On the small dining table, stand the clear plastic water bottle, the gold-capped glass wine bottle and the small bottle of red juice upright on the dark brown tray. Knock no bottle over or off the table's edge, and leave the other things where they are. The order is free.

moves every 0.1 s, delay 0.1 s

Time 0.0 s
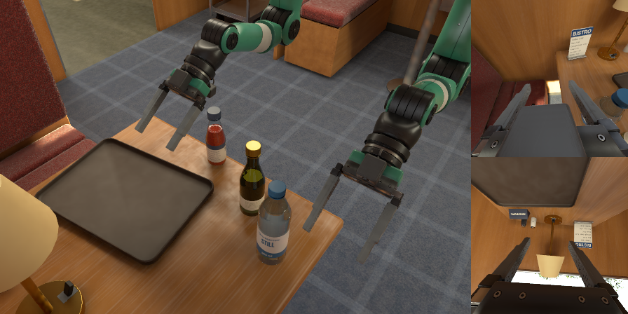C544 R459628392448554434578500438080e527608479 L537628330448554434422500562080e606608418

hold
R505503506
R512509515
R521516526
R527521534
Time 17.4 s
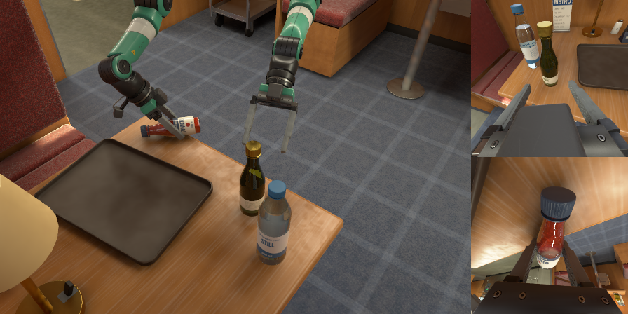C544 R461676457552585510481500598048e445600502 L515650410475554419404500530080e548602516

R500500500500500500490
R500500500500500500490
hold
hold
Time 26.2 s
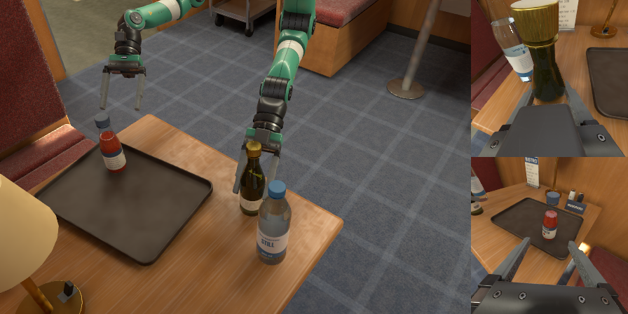C544 R424649448495551414400500506080e464612549 L507662384475554419405500530055e540612490

hold
hold
hold
L500490500
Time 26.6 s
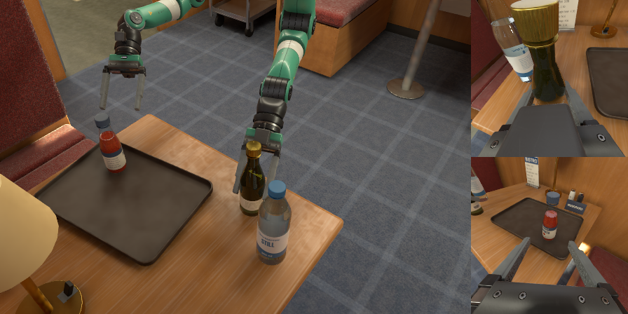C544 R424649448495551414400500506080e464612549 L507662384475554419405500530055e540612490

L499479500
L491465497500502500500
L480461494499505500500
L462470488499509500500
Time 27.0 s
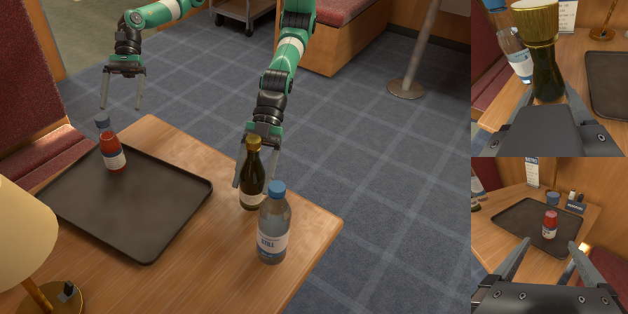C544 R424650448495551414400500506080e464612549 L505654384474555420405500531055e541612490

L448485485499512500500
L439495482500513501500
L437499483500512501500
L437499483500512500500
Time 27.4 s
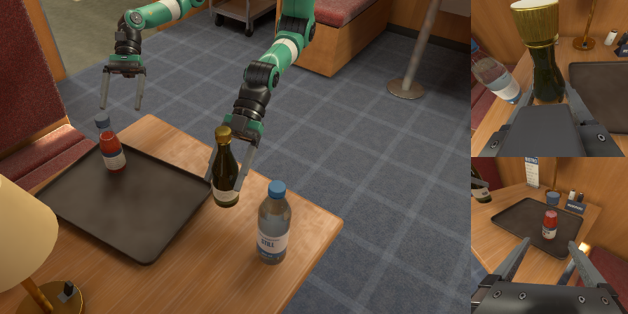C544 R424650448495551414400500506080e464612549 L486648378463554425410500544055e536612477

L437500483500511500500
L438500483500510500500
L439501483500509501500
L446506485500508501500
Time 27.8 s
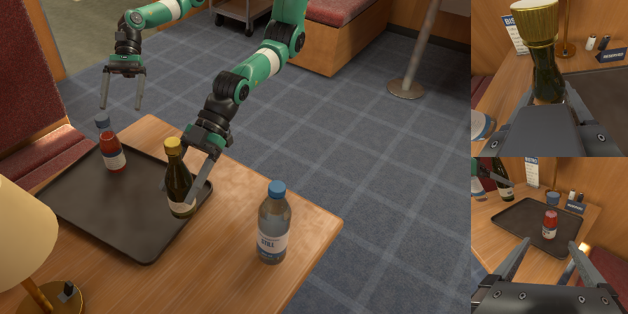C544 R424649448495551414400500506080e464612549 L463649371453554430417501556055e525609463

L455511487500506500500
L469515492500504500500
L481515495500503500500
L492510498
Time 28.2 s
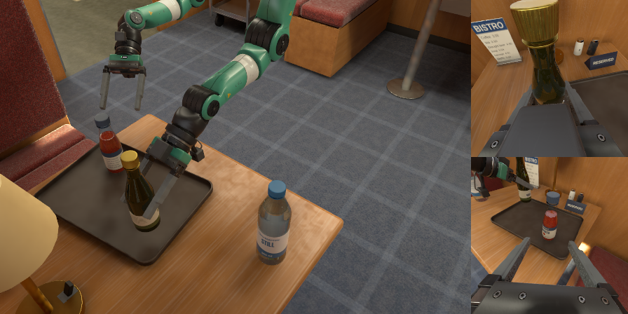C544 R424649448495551414400500506080e464612549 L447653367448554434421500562055e516604453

hold
L499500499
hold
L500499499
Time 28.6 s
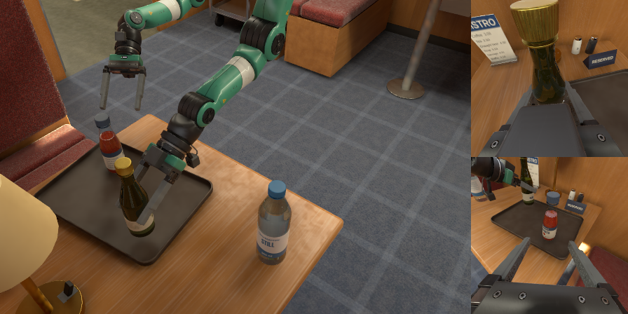C544 R424650448495551414400500506080e464612549 L446656366447554434422500563055e515604452

L501500500
L501507500
L500513500
L500514499
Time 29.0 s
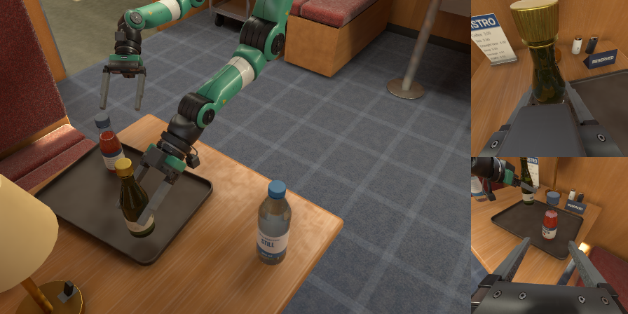C544 R424650448495551414400500506080e464612549 L446657366447554434422500563055e514603452

L500511500
L500506500
L500504500500500500525
hold
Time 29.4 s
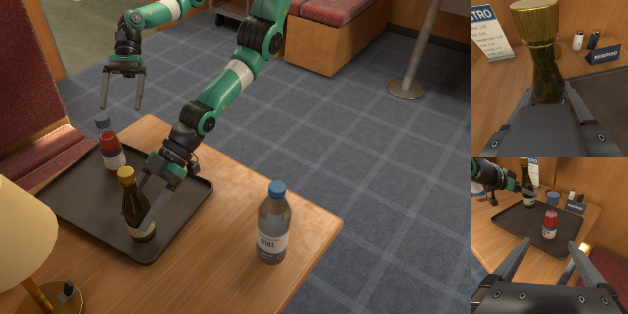C544 R424649448495551414400500506080e464612549 L446661366447554434422500563055e513602450

L500501500
hold
hold
hold
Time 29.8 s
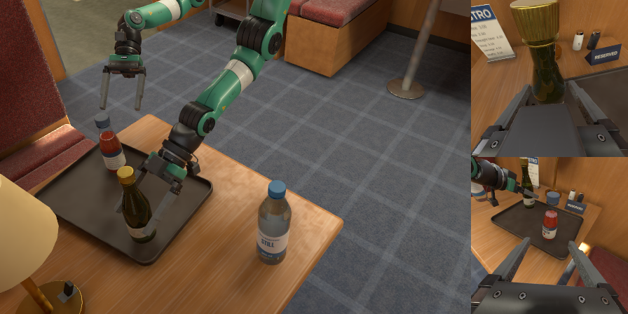C544 R424650448495551414400500506080e464612549 L446661366447554434422500563080e513602450

L508497510
L517493520
L530489531500499500500
L538486533500498500500
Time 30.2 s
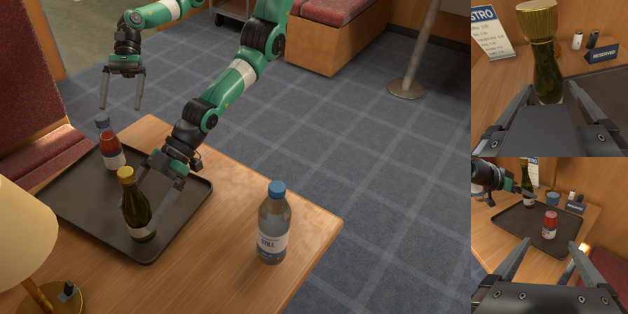C544 R424650448495551414400500506080e464612548 L450659371447554434422500563080e520607459

L549486526500495500500
L556487515500492500500
L561488503500489500500
L563489496500487500500
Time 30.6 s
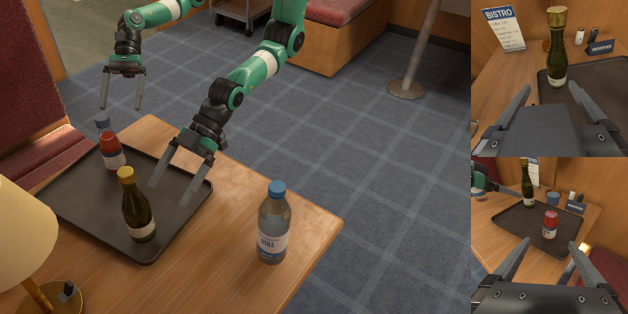C544 R424650448495551414400500506080e464612548 L468654380452554431418500557080e533612473

L564490492499485500500
L565491491499484500500
L565491490499483500500
L565491491500483500500
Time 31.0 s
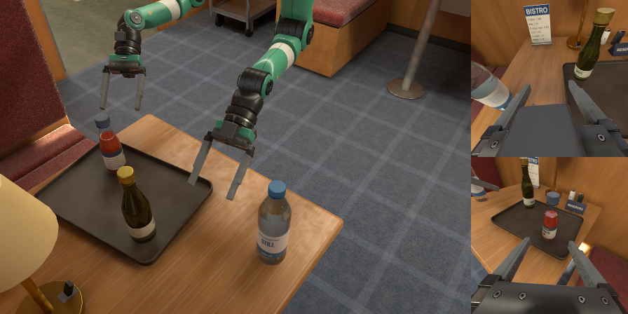C544 R424649448495551414400500506080e464612548 L492650377466554423409500541080e538612482

L562491492500484499500
L556492493500485499500
L545494493500487499500
L534496495500490500500
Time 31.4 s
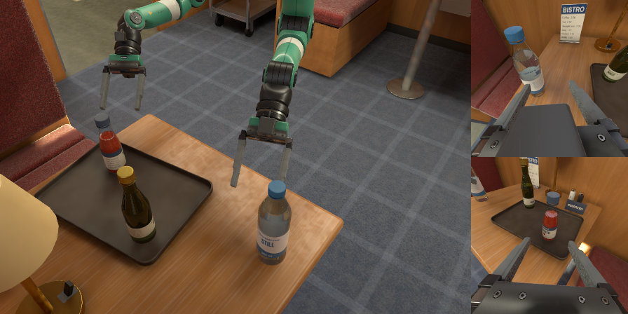C544 R424649448495551414400500506080e464612548 L514647375481554418403500522080e538612485

L520497497
L509499499
hold
hold
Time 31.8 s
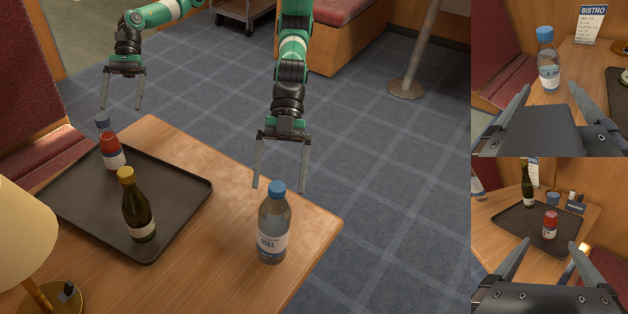C544 R424649448495551414400500506080e464612549 L521646374486554417401500516080e538612486

L498505489
L496510477
L494514464
L493517459
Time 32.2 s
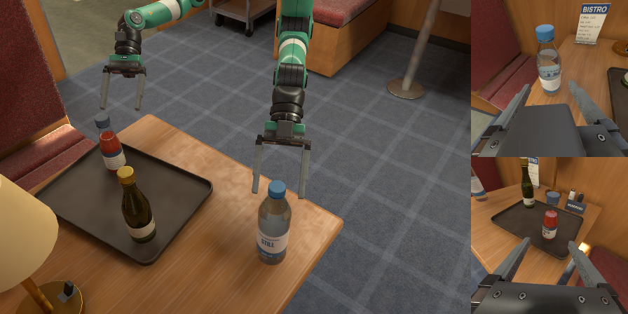C544 R424649448495551414400500506080e464612549 L520649369487554417401500516080e537612478

L493517461
L494514468500499500494
L496510478
L498506486500500500494
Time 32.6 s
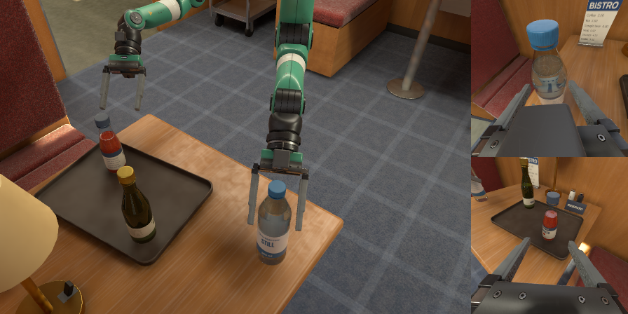C544 R424649447495551414400500506080e464612549 L518655355487554417401500515074e535611465

L499503494500500500494
hold
L499500500500500500494
L500500500
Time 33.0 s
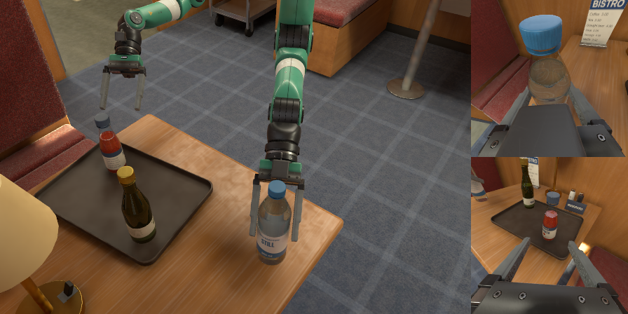C544 R424649448495551414400500506080e464612549 L517656352487554417401500515063e535611463

L500500500500500500494
hold
L500500500500500500494
L500499500
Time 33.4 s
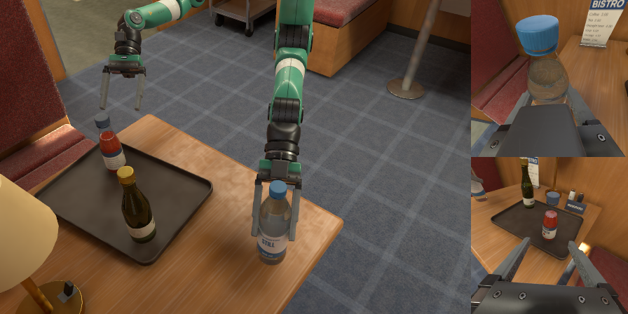C544 R424649447495551414400500506080e464612549 L517656352487554417401500515058e535611463

L500491500500500500494
L500481501
L495467502500501500500
L488462508500503500500
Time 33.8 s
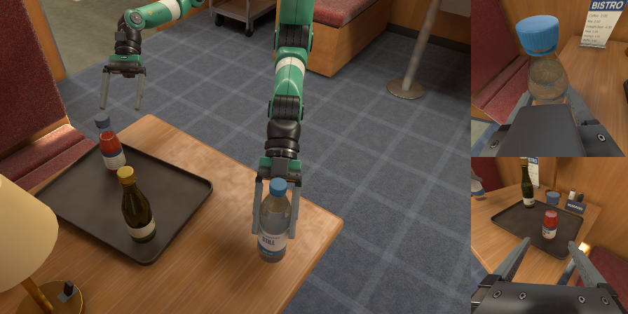C544 R424650448495551414400500506080e464612549 L517652353487554417401500515057e535611464

L474470517499507500500
L462483526499510500500
L453493532499513500500
L451497534500514500500
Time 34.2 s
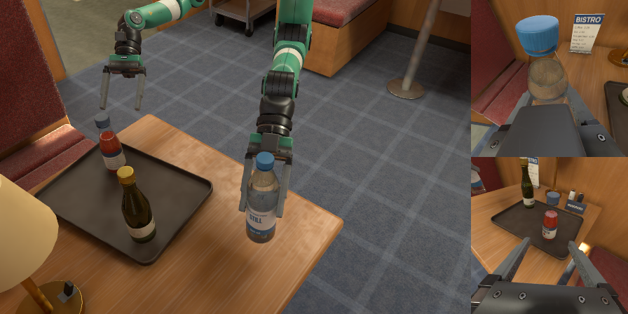C544 R424650448495551414400500506080e464612549 L507642360480554418403500524057e534612470

L451500534500514500500
L450500534500515500500
L450500535499515501500
L450500535500515501500
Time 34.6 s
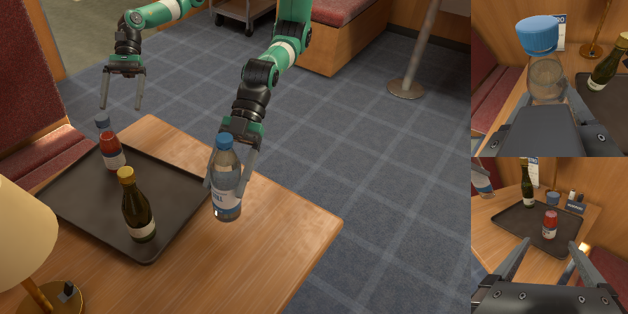C544 R424649448495551414400500506080e464612549 L488642373466554423409501541057e535612476

L451500535500515501500
L452502535500515500500
L457507531500514500500
L464513526500512500500
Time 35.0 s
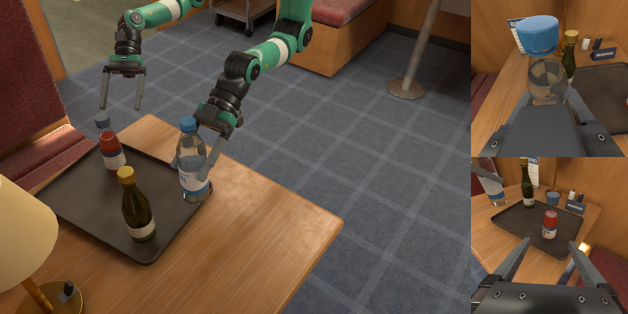C544 R424650448495551414400500506080e464612549 L470643386452554431418500557057e535612478

L475516518500508500500
L484514511500505500500
L492508505
L497503502
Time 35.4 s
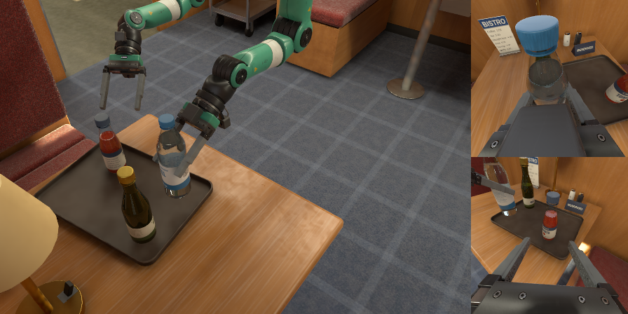C544 R424650448495551414400500506080e464612549 L461649392445554436424500565057e535612477

hold
hold
hold
hold
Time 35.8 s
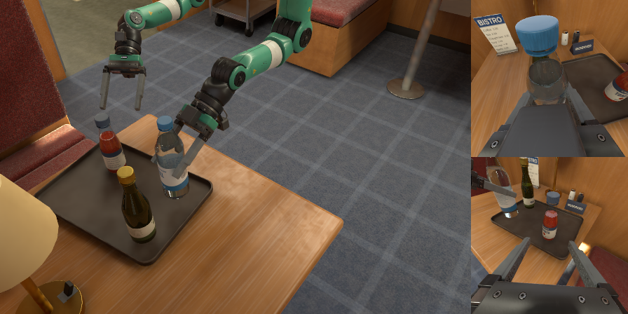C544 R424650448495551414400500506080e464612549 L461649392445554436424500565057e535612477

hold
hold
L501498499
hold
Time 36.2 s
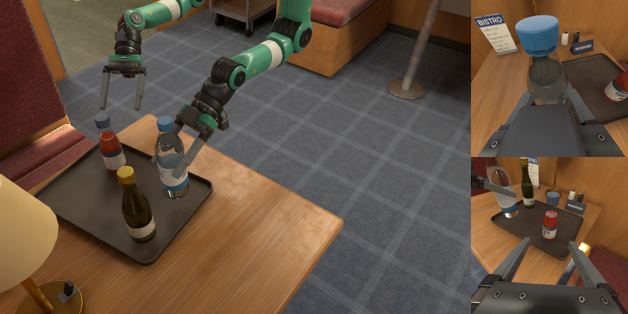C544 R424649448495551414400500506080e464612549 L461649392445554436424500565057e535612477

hold
hold
L500507500
L500514500
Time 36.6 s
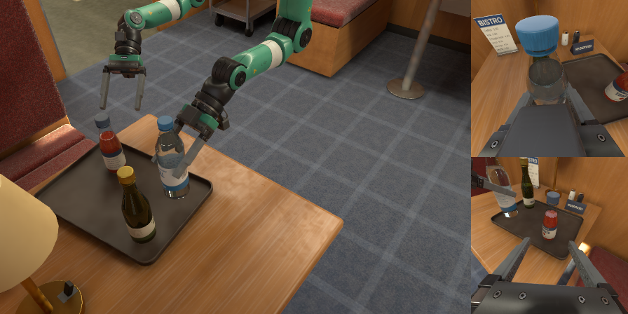C544 R424650448495551414400500506080e464612549 L461649392445554436424500565057e535612477

L500515500
L500511500
L500506500
L500503500500500500523
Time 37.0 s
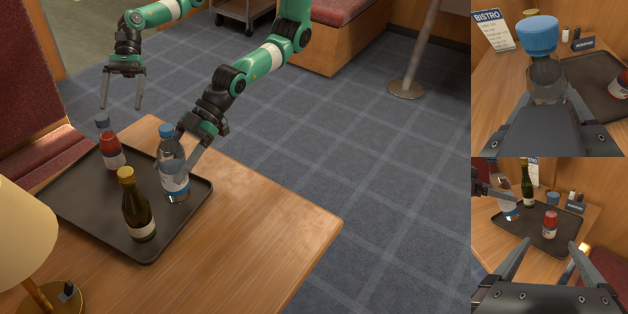C544 R424649448495551414400500506080e464612549 L461655392445554436424500565057e535612477

hold
hold
hold
hold
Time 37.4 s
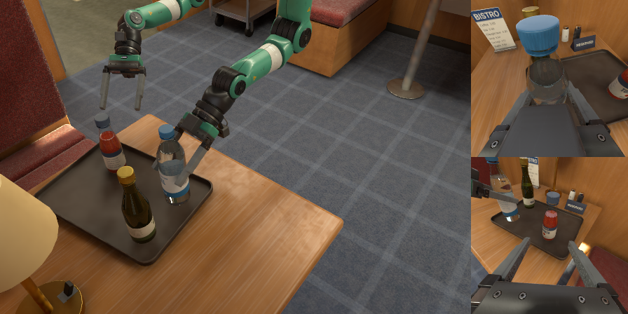C544 R424650448495551414400500506080e464612549 L461655392445554436424500565079e535612477

hold
hold
hold
L506495507
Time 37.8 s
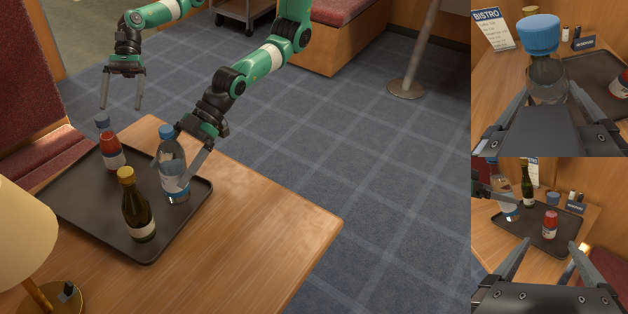C544 R424650448495551414400500506080e464612549 L461655392445554436424500565080e535612477

L514490516
L523485525
L527481531
L530478533
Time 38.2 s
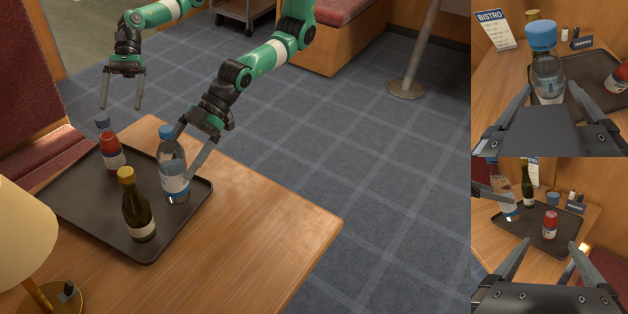C544 R424649447495551414400500506080e464612548 L467651399445554436424500565080e542612485

L530478534
L529479532
L526481530
L521484524
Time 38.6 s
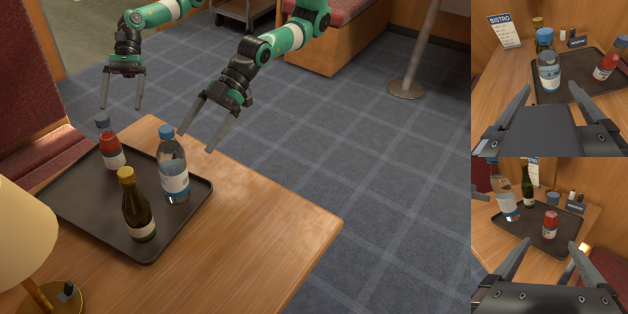C544 R424650448495551414400500506080e464612548 L478643411445554436424500565080e553609498

L515489518
L508494509
L503497504
hold
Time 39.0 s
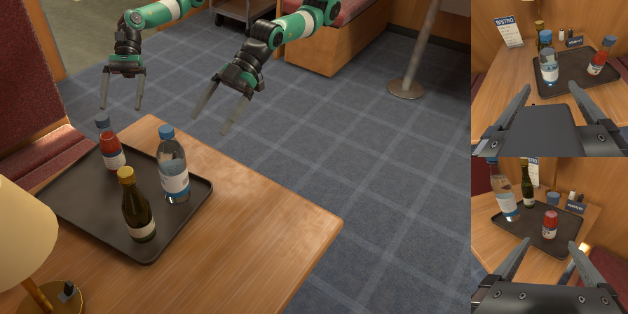C544 R424650448495551414400500506080e464612549 L483639417445554436424500565080e557606503

L500500500
hold
hold
hold
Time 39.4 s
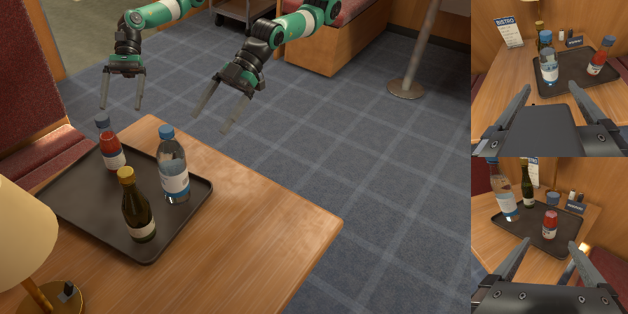C544 R424649448495551414400500506080e464612549 L483639417445554436424500565080e557606503

hold
hold
hold
hold
